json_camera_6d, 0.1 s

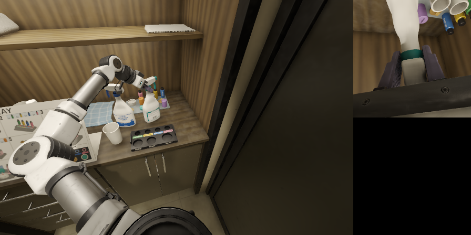R -151 -154 696, 45 22 86, -73 -45 50, 32. Base. Camera 647, 0 -74 -67
{"arm": {"position": [-0.151, -0.154, 0.696], "rotation": [-0.504, 0.863, 0.042, -0.735, -0.454, 0.504], "gripper": 0.032}, "base": [0.000, 0.000, 0.000]}

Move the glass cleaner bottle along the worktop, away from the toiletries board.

{"arm": {"position": [-0.148, -0.160, 0.685], "rotation": [-0.502, 0.863, 0.050, -0.734, -0.456, 0.503], "gripper": 0.025}, "base": [0.000, 0.000, 0.000]}
